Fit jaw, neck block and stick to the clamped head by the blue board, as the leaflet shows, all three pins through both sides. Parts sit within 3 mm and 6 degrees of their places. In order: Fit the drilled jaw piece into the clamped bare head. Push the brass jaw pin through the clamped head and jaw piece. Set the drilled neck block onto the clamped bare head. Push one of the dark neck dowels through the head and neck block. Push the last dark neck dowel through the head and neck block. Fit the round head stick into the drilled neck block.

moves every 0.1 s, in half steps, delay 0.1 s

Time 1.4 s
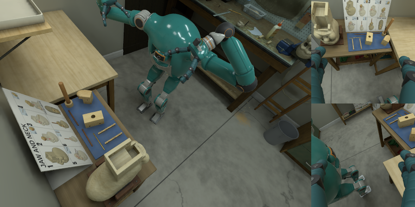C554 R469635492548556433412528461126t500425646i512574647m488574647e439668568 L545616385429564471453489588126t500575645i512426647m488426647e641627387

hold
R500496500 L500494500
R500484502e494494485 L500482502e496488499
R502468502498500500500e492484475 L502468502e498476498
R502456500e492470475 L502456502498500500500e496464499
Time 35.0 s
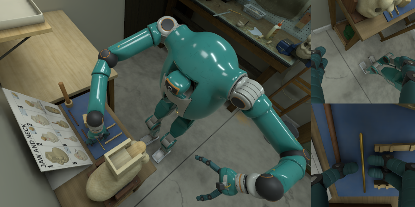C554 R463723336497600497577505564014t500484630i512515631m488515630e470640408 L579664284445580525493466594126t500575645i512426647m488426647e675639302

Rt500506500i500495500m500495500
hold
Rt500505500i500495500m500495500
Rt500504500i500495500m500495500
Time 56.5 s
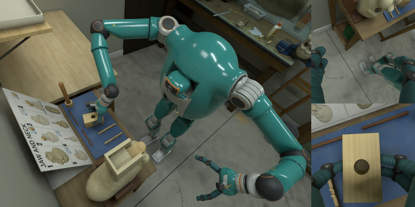C554 R452712364457588482461500592052t500464638i512533633m488533633e457622434 L579664284445580525493466594126t500575645i512426647m488426647e675639302

Rt500521493i500485494m500485494
Rt500521490i500484493m500485493
Rt500521489i500485493
R500496502
R500490500
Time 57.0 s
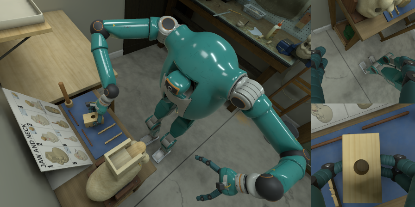C554 R452712364457588482461500592050t500464637i512531632m488531632e457622434 L579664284445580525493466594126t500575645i512426647m488426647e675639302

R500480498i500487496m500487496
R500474500
R500480500
hold
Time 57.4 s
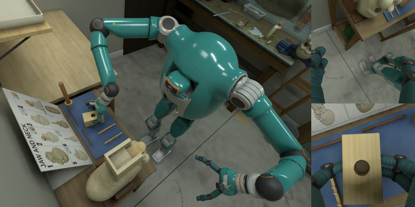C554 R452708364457588482461500592050t500464635i512532631m488532631e457619435 L579664284445580525493466594126t500575645i512426647m488426647e675639302

R500498500
hold
R500494500
R500474500
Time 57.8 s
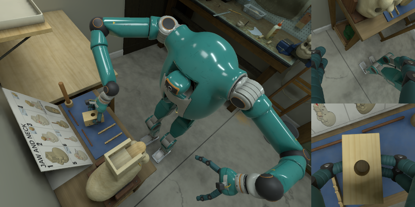C554 R452707364457588482461500592050t500464635i512532631m488532631e457619435 L579664284445580525493466594126t500575645i512426647m488426647e675639302

R503450497
R512428489500498500500
R522414479500496500500
R532414468500494498500e502450481
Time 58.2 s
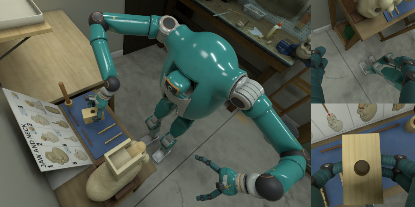C554 R454695362457588481460500592050t500464635i512532631m488532631e456613436 L579664284445580525493466594126t500575645i512426647m488426647e675639302

R542420460498494498500e505454470
R547424456498492498500e508460463
R547424454498492498500
R547426454500492498500
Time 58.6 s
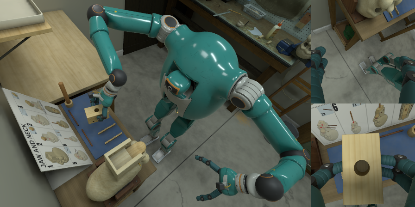C554 R463677353459588477455502589050t500464635i512532631m488532631e457603431 L579664284445580525493466594126t500575645i512426647m488426647e675639302

R547424454500492498500
R549424454498492498500
R547426454498492498500
R547426454498492498500
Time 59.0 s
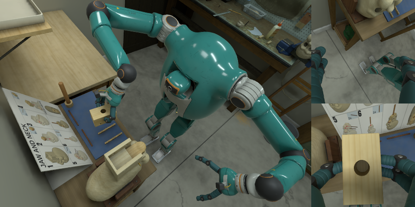C554 R474661343461588474450504586050t500464635i512532631m488532631e460596422 L579664284445580525493466594126t500575645i512426647m488426647e675639302

R549428452498492498500t500521491m500487497
R552432447498492498500e530460450
R555440444498492498500
R558450440498492498500
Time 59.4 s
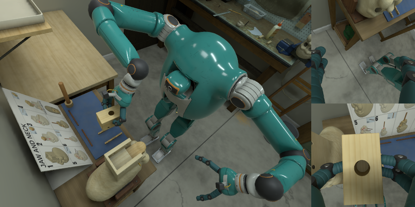C554 R485645332464588470445506583051t500465635i512532631m488532632e465587413 L579664284445580525493466594126t500575645i512426647m488426647e675639302

R561458435498490498500
R561470433498492498500
R555480436496492499500
R547488446
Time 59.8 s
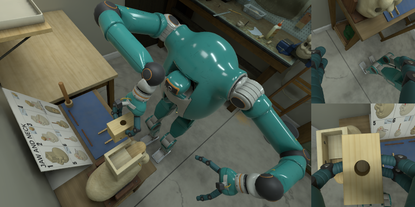C554 R498637317467588467440508579051t500465635i512532631m488532632e473583399 L579664284445580525493466594126t500575645i512426647m488426647e675639302

R536494459498496500500
R525498474498496500500
R513498485
hold
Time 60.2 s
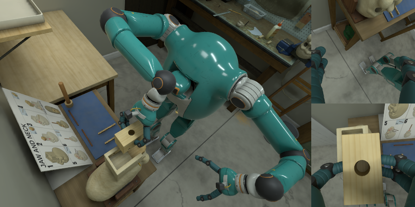C554 R504636309468588464437509577051t500465635i512532631m488532632e480583390 L579664284445580525493466594126t500575645i512426647m488426647e675639302

hold
R500500500t500521490i500487497
hold
hold
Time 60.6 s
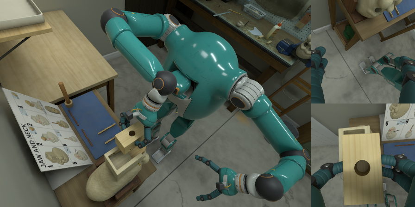C554 R505636308468588464437509577051t500465635i512533632m488533632e480584390 L579664284445580525493466594126t500575645i512426647m488426647e675639302

R499500496
R498500492
R498500490
R497500488502500498500
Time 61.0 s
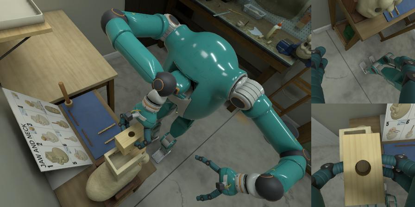C554 R504636307468588464437509577051t500466634i512533632m488533632e481584389 L579664284445580525493466594126t500575645i512426647m488426647e675639302

R497502488
R498502490
R498500490
R498500490
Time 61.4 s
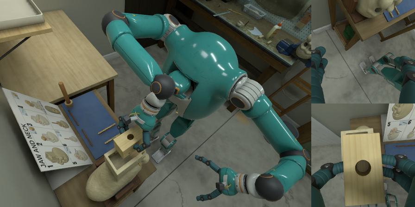C554 R504637305469588465437509577051t500466634i512533632m488533632e482585388 L579664284445580525493466594126t500575645i512426647m488426647e675639302

R498500490
R498500490
R498500490502500500500
R498500490
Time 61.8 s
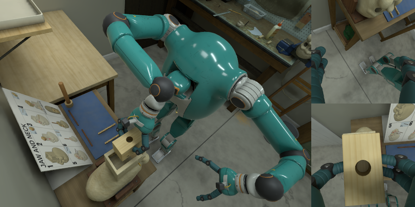C554 R503637303469588465437509577051t500466634i512533632m488533632e483585387 L579664284445580525493466594126t500575645i512426647m488426647e675639302

R497500488
R495500489
R496502491
R498502490
